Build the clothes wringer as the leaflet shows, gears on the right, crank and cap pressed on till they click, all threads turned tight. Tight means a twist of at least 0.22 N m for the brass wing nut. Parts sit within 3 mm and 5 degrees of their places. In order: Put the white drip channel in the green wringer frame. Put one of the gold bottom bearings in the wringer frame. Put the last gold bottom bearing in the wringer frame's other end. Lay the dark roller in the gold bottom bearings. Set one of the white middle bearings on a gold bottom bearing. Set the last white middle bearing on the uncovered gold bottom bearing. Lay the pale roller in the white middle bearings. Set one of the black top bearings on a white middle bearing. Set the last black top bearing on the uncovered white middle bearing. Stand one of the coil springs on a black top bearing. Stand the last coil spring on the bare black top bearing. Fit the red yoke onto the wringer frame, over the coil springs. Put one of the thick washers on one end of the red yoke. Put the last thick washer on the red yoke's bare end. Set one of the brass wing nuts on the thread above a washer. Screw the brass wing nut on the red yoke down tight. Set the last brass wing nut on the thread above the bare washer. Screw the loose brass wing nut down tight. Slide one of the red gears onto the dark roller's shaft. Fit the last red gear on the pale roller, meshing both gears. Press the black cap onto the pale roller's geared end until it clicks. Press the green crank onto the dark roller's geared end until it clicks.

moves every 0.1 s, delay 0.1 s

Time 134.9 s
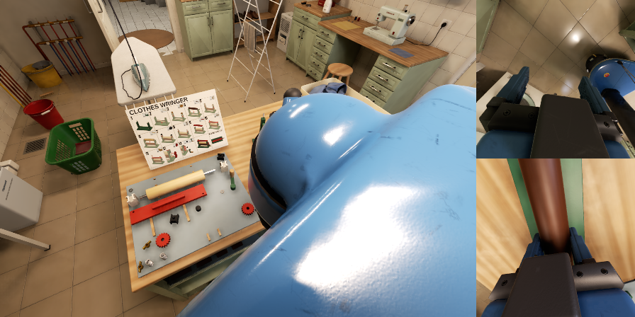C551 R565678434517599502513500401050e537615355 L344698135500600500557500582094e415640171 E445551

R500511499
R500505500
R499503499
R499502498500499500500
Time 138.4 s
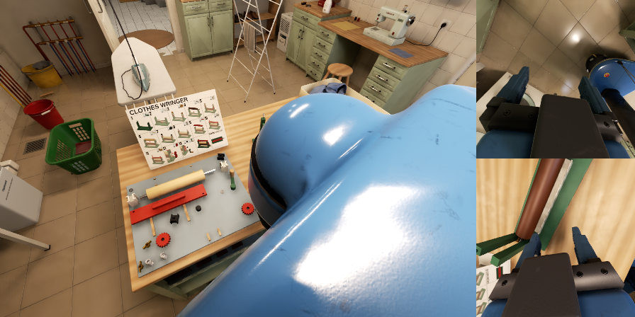C551 R554658408514592537572516432060e529646320 L344698135500600500557500582094e415640172 E445551

R476495483504482498500
R473497484504483499500
R471498484503482499500
R470499485502482498500
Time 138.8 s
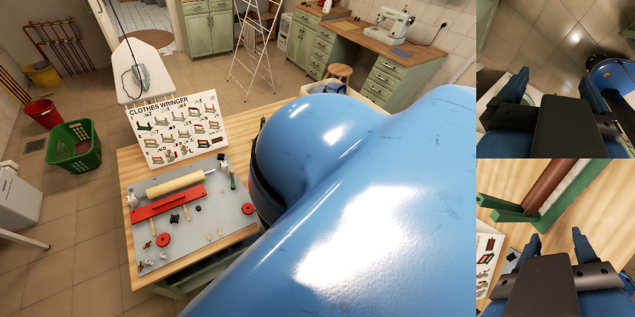C551 R543656400506588546588517455060e525650309 L344698135500600500557500582094e415640171 E445551

R468499486502482498500
R467500487503482498500
R467500487503482499500
R467500486502482499500
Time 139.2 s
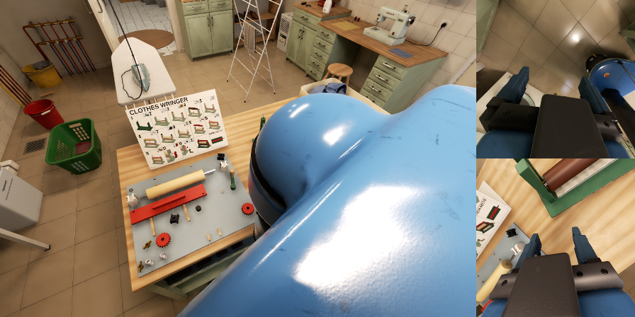C551 R529656393496586550597515483060e522653300 L344698135500600500557500582094e415640171 E445551

R467500486502482498500
R467500485502482498500
R468499485502482499500
R467499486503482499500
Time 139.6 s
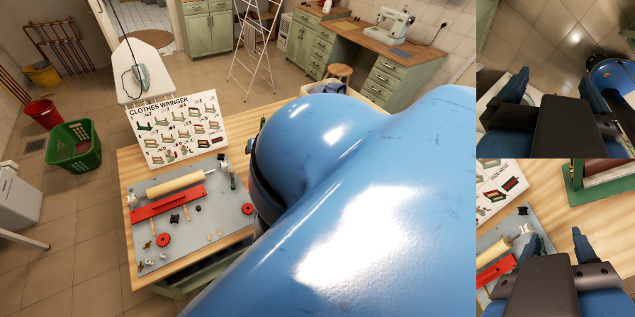C551 R514656387484585550599512511060e520654293 L344698135500600500557500582094e415640171 E445551

R467500486503482498500
R467500485502482498500
R468499485502482499500
R468500485502482499500
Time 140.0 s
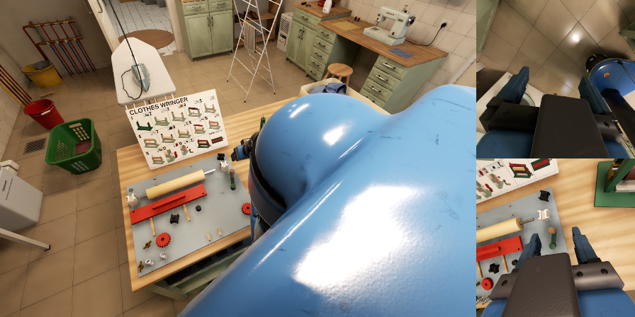C551 R499655380473584548592508538060e519654288 L344698135500600500557500582094e415640172 E445551

R467500485503482499500
R467500485503481499500
R468500484502481498500
R468499484502482498500
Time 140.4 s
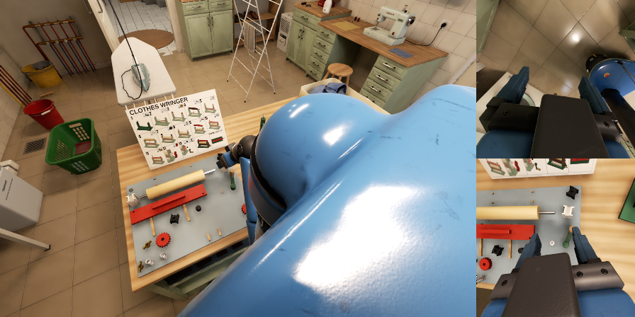C551 R484655373462582542578504563060e519654285 L344698135500600500557500582094e415640171 E445551

R467499484502482499500
R468500485502482499500
R468500485503482498500
R467500484503482498500
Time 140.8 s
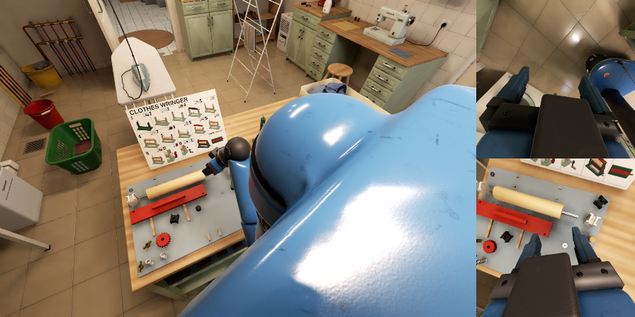C551 R470655366454582533557500582060e518654286 L344698135500600500557500582094e415640171 E445551

R467501485502482499500
R465502487501482498500
R463504488501482498500
R461506489501482498500
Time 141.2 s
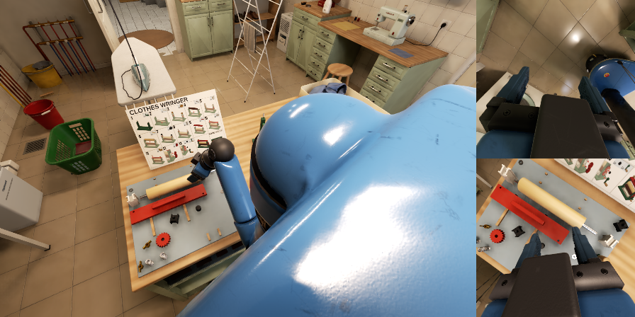C551 R454656359449583522532495595060e516654290 L344698135500600500557500582094e415640172 E445551

R459507490500482497500
R456509492500482497500
R454511494500482497500
R453512495499482497500
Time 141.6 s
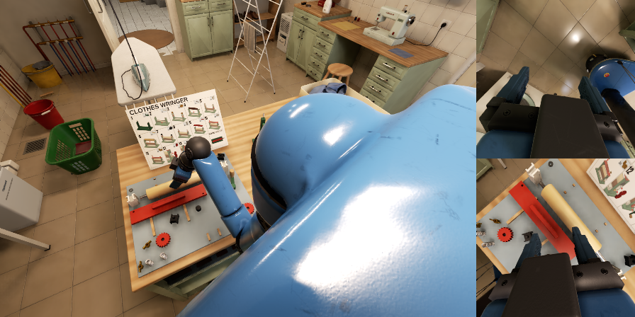C551 R436660355448585508504493600060e508653297 L344698135500600500557500582094e415640171 E445551

R452513497498483497500
R451514498498483497500
R450515499499483496500
R451515500499483496500
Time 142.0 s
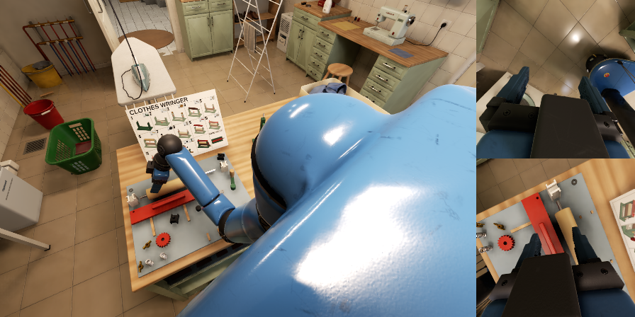C551 R414666353453588493477496597060e494647307 L344698135500600500557500582094e415640171 E445551

R453514500499484497500
R459512500499486497500
R468509500499489498500
R483505500500494499500
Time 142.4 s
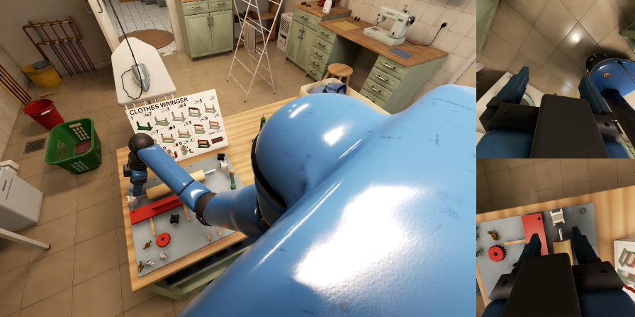C551 R393672352462590480453500588060e477637316 L345698135500600500557500582094e416640171 E445551

R496501501
hold
hold
hold
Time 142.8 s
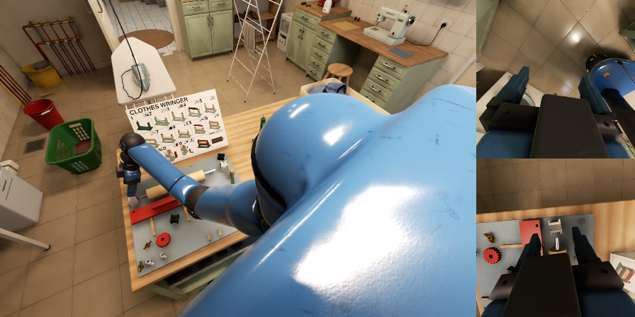C551 R389674352464591478448500585060e473633318 L344698135500600500557500582094e415640171 E445551

hold
R496513497500501500484
R492525494
R492528493500501500500
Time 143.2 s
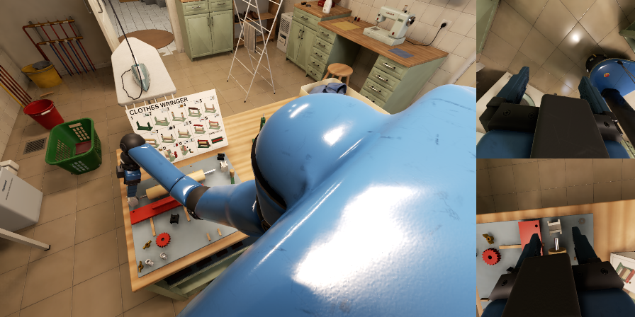C551 R388676352464591478449500586060e473634317 L344698135500600500557500582094e415640171 E445551

R494524495
R497518497
R499513499
R499512500
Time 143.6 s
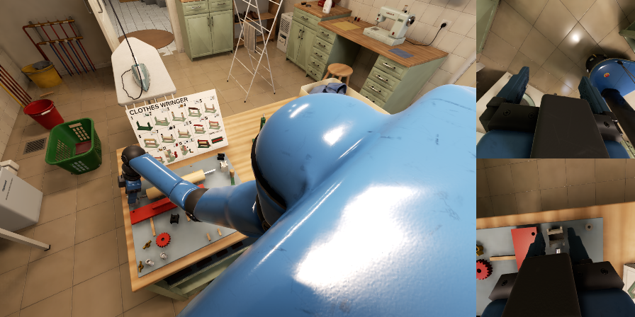C551 R385687349464591478450500586044e472634316 L344698135500600500557500582094e416640171 E445551

R500511500
R500506500
hold
hold
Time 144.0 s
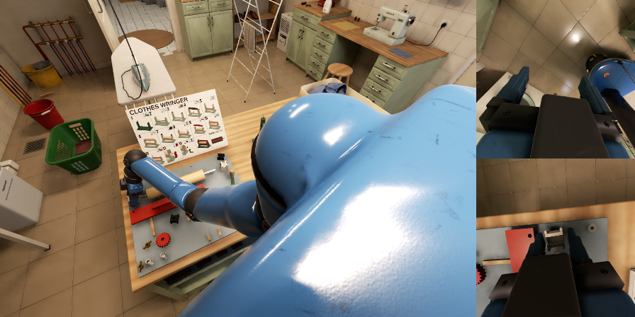C551 R385691349464591478450500586044e472633316 L344698135500600500557500582094e415640171 E445551

R501500500500500501476
hold
hold
hold
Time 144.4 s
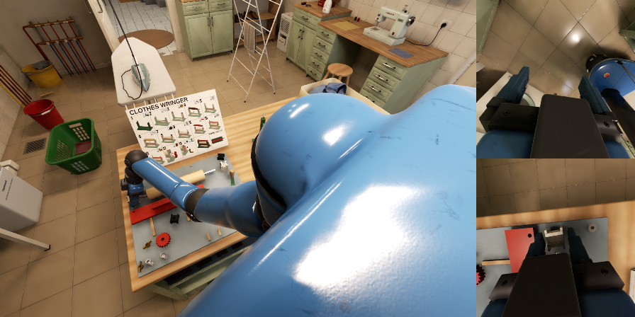C551 R385691349463590479450500586044e472634316 L344698135500600500557500582094e415640171 E445551

hold
hold
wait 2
R501486501500501500500
R504472503500502500500
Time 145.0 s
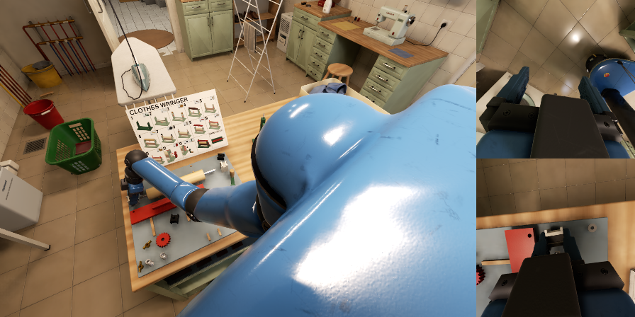C551 R385691349463590479450500586029e472634316 L344698135500600500557500582094e415640171 E445551

R514465509500504499500
R524463516500507499500
R529463520499509500500
R531464522499510500500
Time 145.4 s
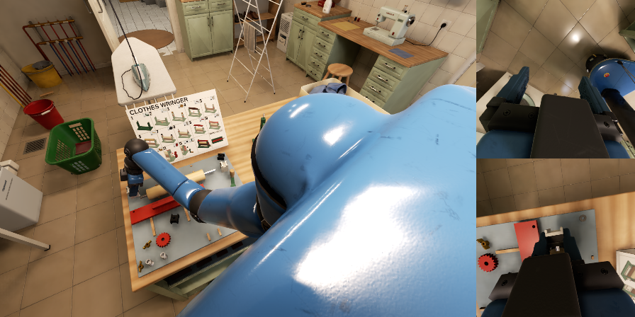C551 R391677353462591482456499590029e476636316 L345698135500600500557500582094e416640172 E445551

R534469524500510500500
R536474526500511500500
R539481528500513499500
R542488529499514499500
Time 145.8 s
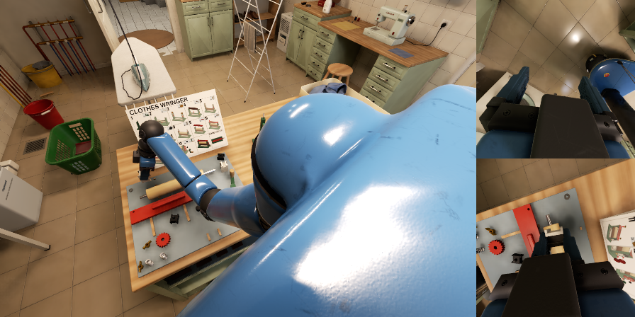C551 R405663364459590488471499596029e483639319 L344698135500600500557500582094e415640171 E445551

R543495530499514500500
R544499531500514500500
R544500531500513500500
R544500531500513500500
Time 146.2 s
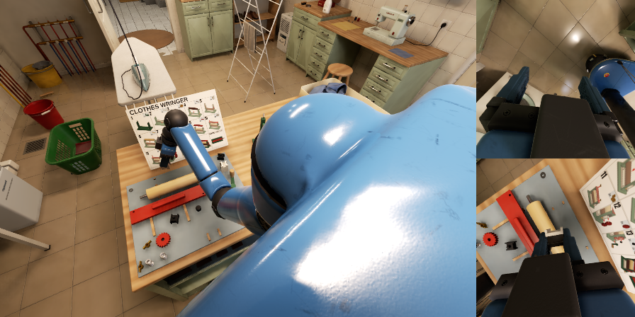C551 R424660377457590496492500600029e492641321 L344698135500600500557500582094e415640171 E445551

R544500530500514499500
R543500530500514499500
R543500531501514500500
R543500530501514500500
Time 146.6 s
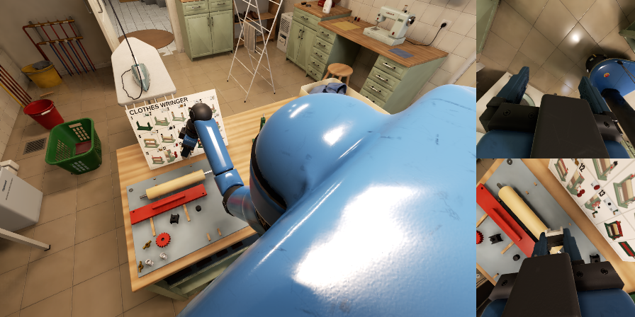C551 R444660391458590505513501599029e500642324 L344698135500600500557500582094e415640171 E445551

R537499525500512499500
R528499520500509499500
R515500511500505500500
R505500503
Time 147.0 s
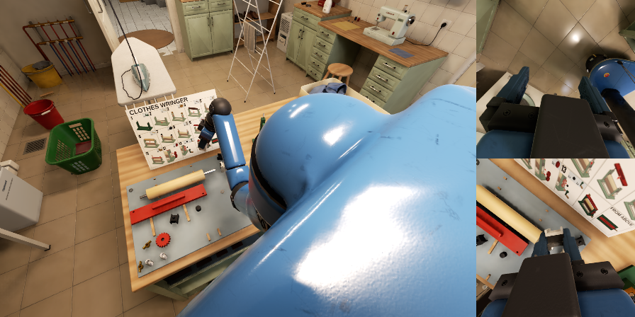C551 R460660403460591513531500595029e505642327 L344698135500600500557500582094e415640171 E445551

hold
hold
hold
B500500499
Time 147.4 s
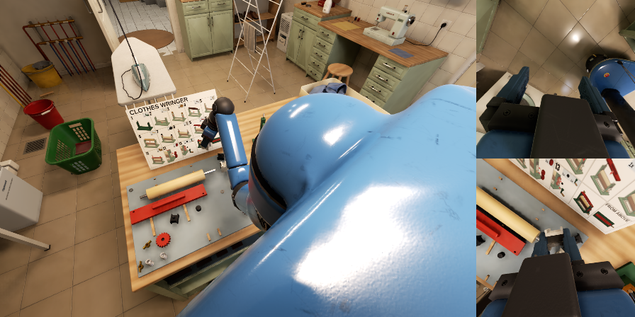C551 R461660404460591513532500595029e506642327 L344698135500600500557500582094e415640172 E445551

B500500490
B500500473
B499499457
B499499446
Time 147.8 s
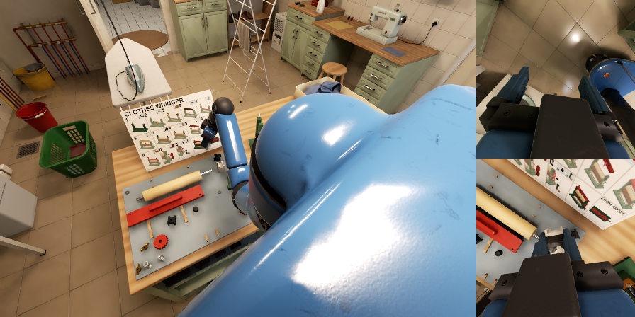C551 R461660404460591513532500595029e506642328 L345699135500600500557500582094e416640172 E445551

B499499442
B499499445
B499499454
B500500468
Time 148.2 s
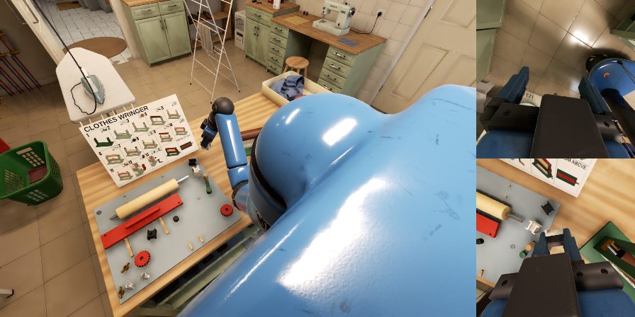C551 R461660403460590513532500595029e506642327 L344698134500600500557500582094e415640171 E445551

hold
hold
hold
hold
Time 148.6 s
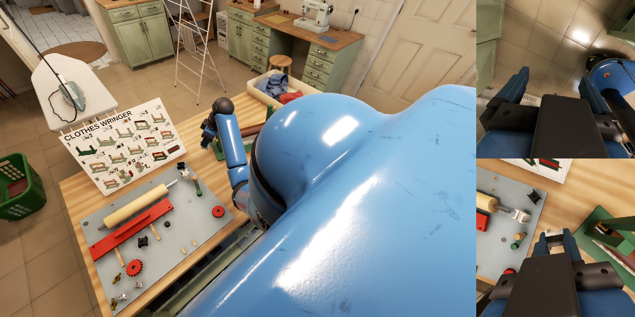C551 R461660403460590513532500595029e506642327 L344698135500600500557500582094e415640171 E445551

hold
R516490506502504501500
R532480512504507501500
R540474515504509501500
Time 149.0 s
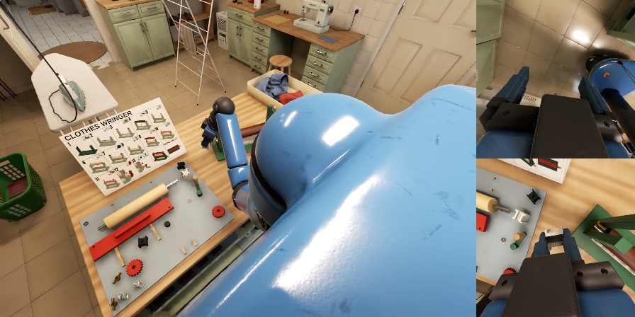C551 R464658404460590516534499594029e507642327 L344698135500600500557500582094e415640171 E445551

R543471516505510501500
R545471516505511501500
R545472517505511501500
R544473519504511501500
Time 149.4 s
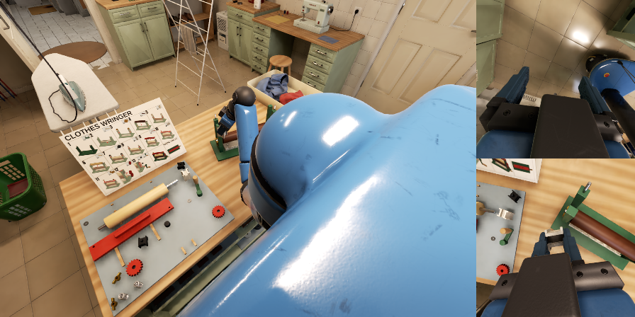C551 R483646412461588528548493587029e514641331 L344698135500600500557500582094e415640171 E445551

R545475521503511501500
R545479524503512501500
R545483527502513501500
R545487530500514500500
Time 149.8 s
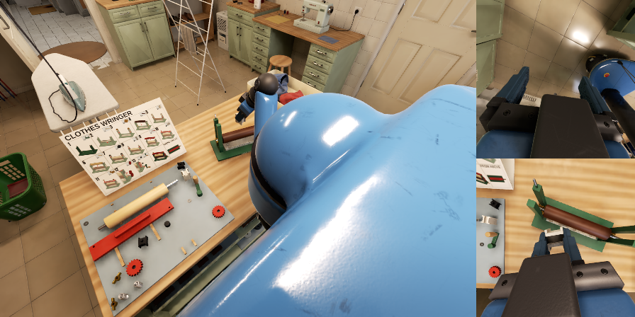C551 R503635421465585539563490577029e521636337 L344698135500600500557500582094e415640171 E445551

R544491533498515500500
R541496536497515501500
R539500538496515501500
R537504540495515501500
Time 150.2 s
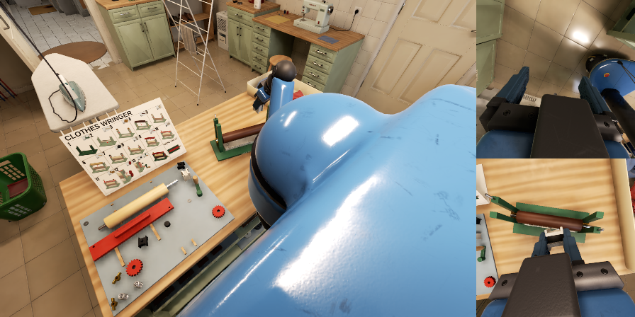C551 R522631436473586544578493562029e529628347 L344698135500600500557500582094e415640171 E445551

R535507540494515501500
R529508534494514500500
R522506526496511500500
R511503514498506500500
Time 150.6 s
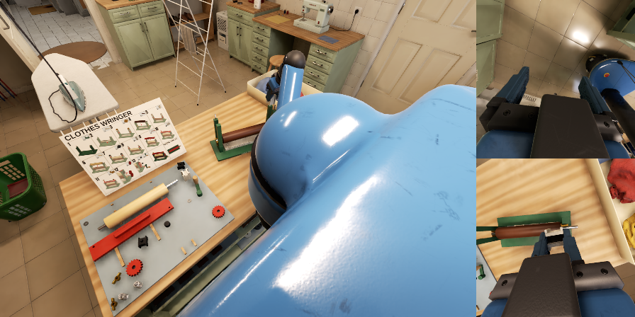C551 R537634453481590540590499543029e534613358 L344698135500600500557500582094e415640171 E445551

R503500504
R499500500
hold
hold
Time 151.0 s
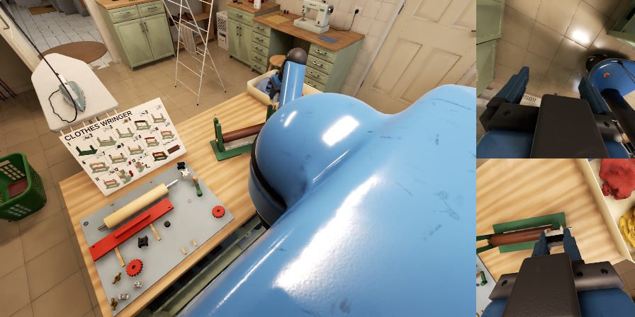C551 R541634457484590539592500538029e535609360 L344698135500600500557500582094e415640171 E445551

hold
hold
R500500500
hold
hold
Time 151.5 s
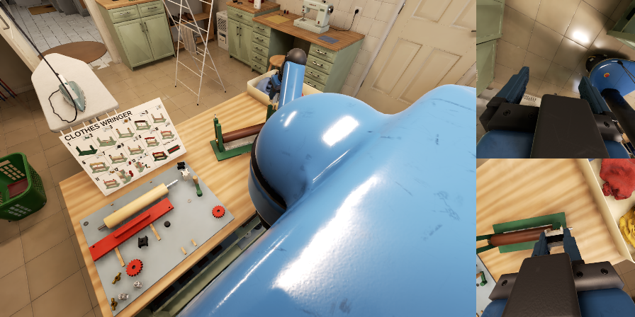C551 R540635457483590539592500538029e535609360 L344698135500600500557500582094e415640171 E445551

R501512500
R501523499500501500500
R500521499
R500513500
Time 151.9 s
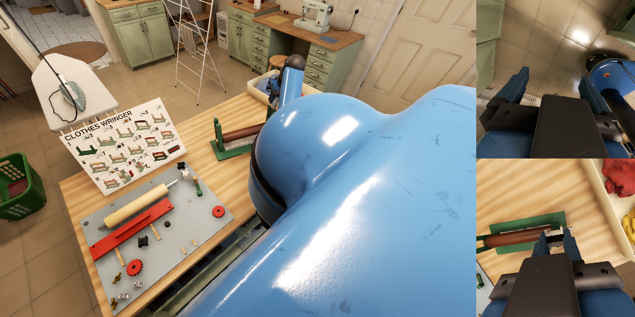C551 R541641457484591539593500538029e535611359 L344698135500600500557500582094e415640171 E445551

R500509500
R500507499
R500504499
hold
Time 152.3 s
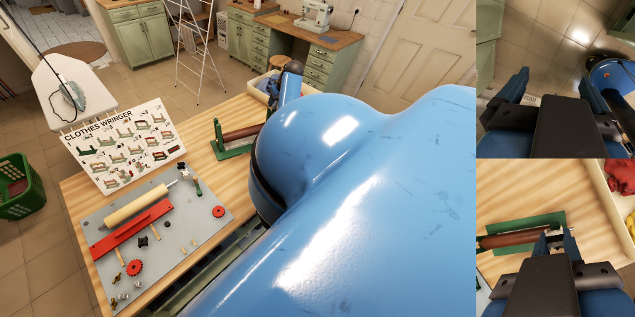C551 R541645457484590540593500538029e535612358 L344698135500600500557500582094e415640171 E445551

hold
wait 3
R501498499
hold
hold
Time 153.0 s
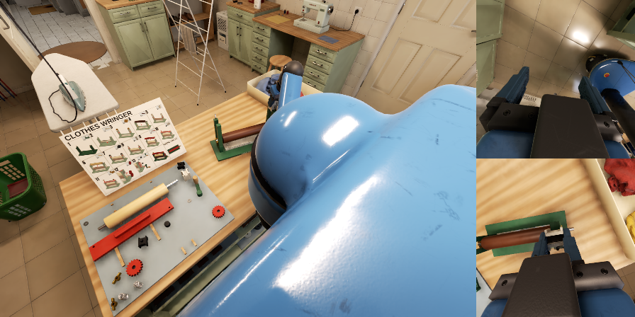C551 R541645457484590540593500538029e535613358 L344698135500600500557500582094e415640171 E445551

hold
R501505499500500500509
R501510499
R501512499
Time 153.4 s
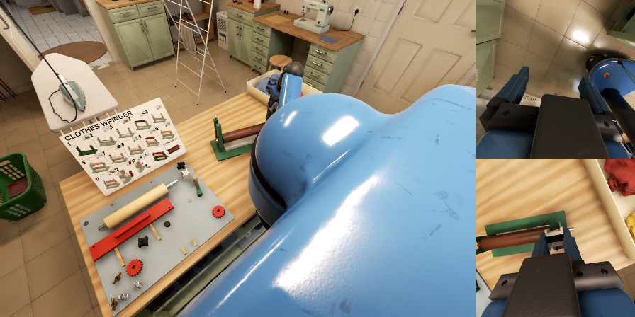C551 R541647457484590540593500538029e535613357 L344698135500600500557500582094e415640171 E445551

R501513499500500499500
R501513499
R501513499
R501513499
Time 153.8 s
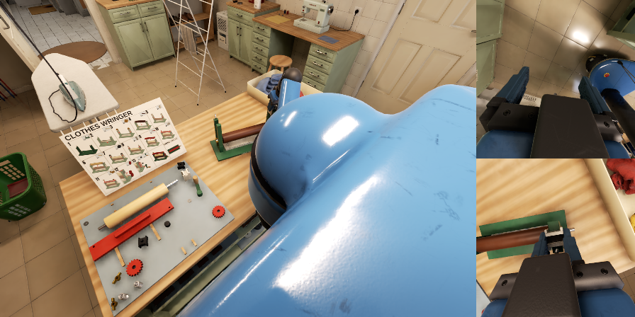C551 R541652457484590540593499538029e535615356 L345698135500600500557500582094e416640171 E445551

R501512499
R501512499500500499500
R501512499
R501512499501500500500
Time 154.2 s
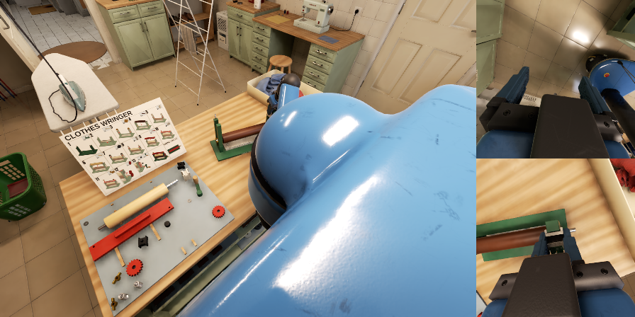C551 R541658457485590540593499538029e534616355 L344698135500600500557500582094e416640171 E445551

R501510500503500501500
R501506500508500503500
R501502501513500505500
R501501501516500506500
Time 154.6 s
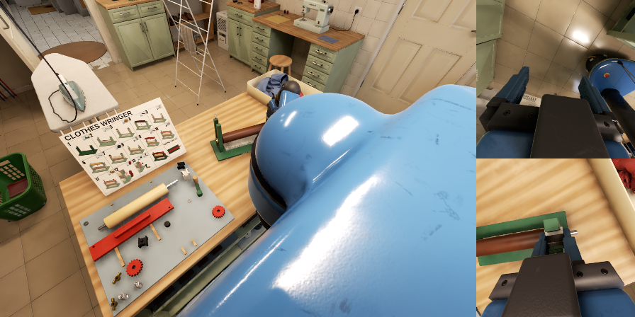C551 R541661457481586548593499538029e535620352 L344698135500600500557500582094e416640171 E445551

R501500501517500506500
R500500502517500506500
R501501502515500506500
R501507502510500504500
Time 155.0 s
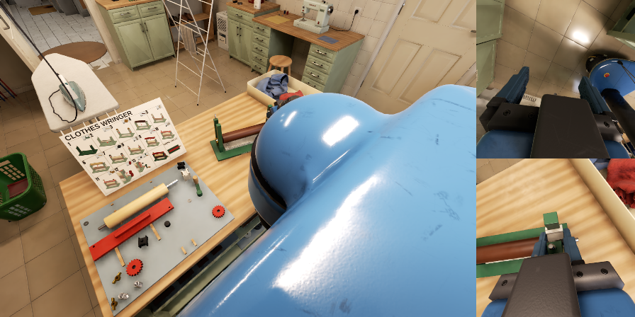C551 R540662457474570567593499538029e535630343 L344698135500600500557500582094e415640172 E445551

R501515501505500501500
R501517501
R501517501
R501513501
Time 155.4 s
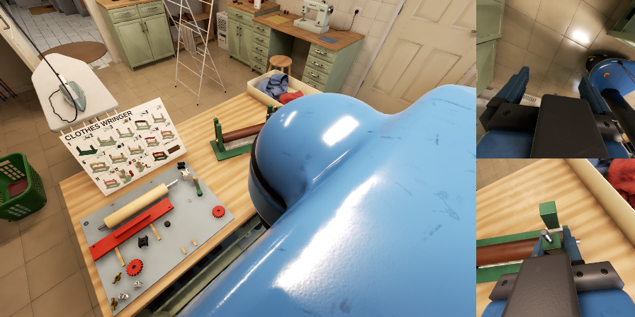C551 R541667457472564571593499538029e536633339 L345698135500600500557500582094e416640172 E445551

R501509501
R501505501
hold
hold
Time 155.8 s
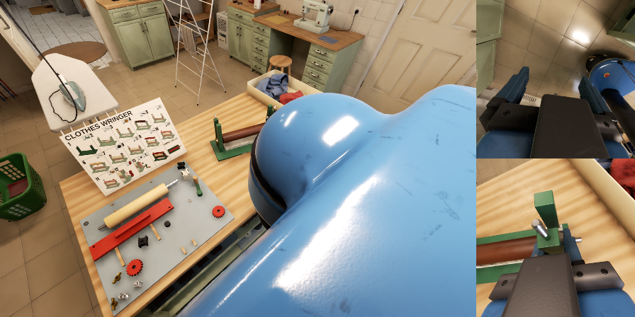C551 R541671458472564571593499538029e536633339 L344698135500600500557500582094e415640172 E445551

R501501501500500500510
hold
hold
hold
hold
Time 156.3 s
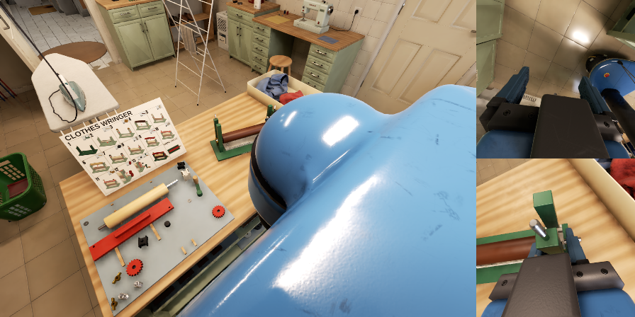C551 R541671458472564571593499538039e536633339 L344698135500600500557500582094e415640172 E445551

hold
hold
hold
hold
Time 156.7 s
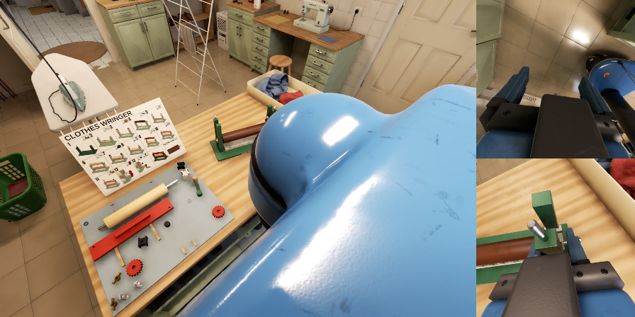C551 R541671458472564571593499538039e536633339 L344698135500600500557500582094e415640171 E445551

hold
R499500500
hold
R500500500
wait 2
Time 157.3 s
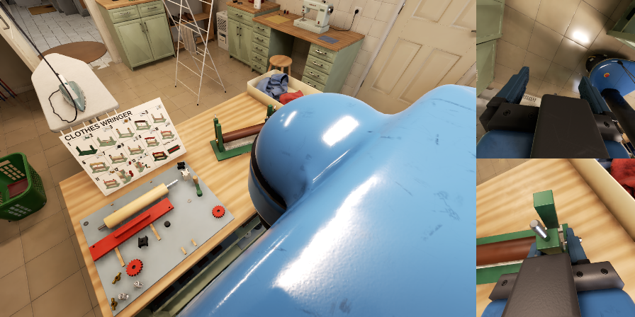C551 R540671458472564571593499538039e535633339 L344698135500600500557500582094e415640171 E445551

R504490489500500500505
R508480478
R510476473
R508477472500499500500
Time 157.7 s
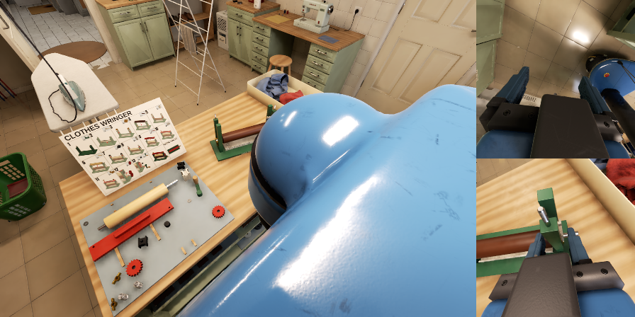C551 R543666451472564571593499538044e536636334 L344698135500600500557500582094e415640171 E445551

R500484470500494500500
R490493468500488500500
R483500468500485500500
R479503469500483501500
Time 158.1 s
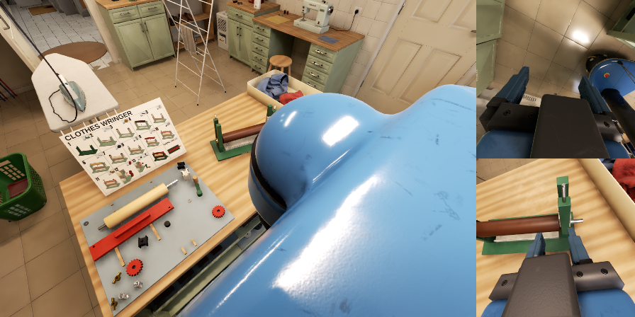C551 R542660438464564568588498548044e536642326 L344698135500600500557500582094e415640172 E445551

R476504469500482501500
R474505470500481500500
R471505472499481500500
R469505474499482500500
